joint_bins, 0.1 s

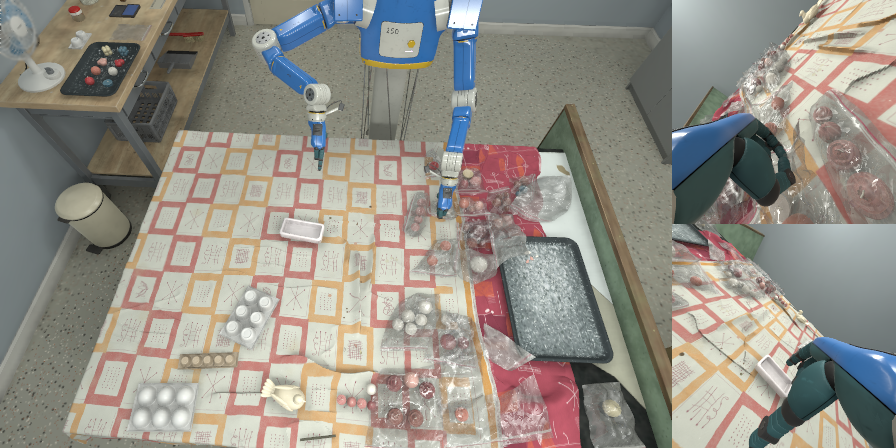R joints 36 70 -41 114 47 -66 52, 572 -275 1003, 0 0 -100, 100 0 0, 72, tips 15 -12 123, 15 105 124, 6 44 78. L joints 25 14 -13 71 9 -57 19, 660 200 796, 0 0 -100, -100 -2 0, 0, tips 18 -42 104, 19 -55 106, 6 -45 63. Torso joints 700. Base. Camera 1497 -142 2072, -51 -4 -86, -7 100 -1

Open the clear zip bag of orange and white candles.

128 128 128 128 128 128 128 184 128 130 129 128 124 129 128 128 128 128 128 128 129 128 128 128 0 128 128 128 128 128 128 128 128 128 128 128 128 128
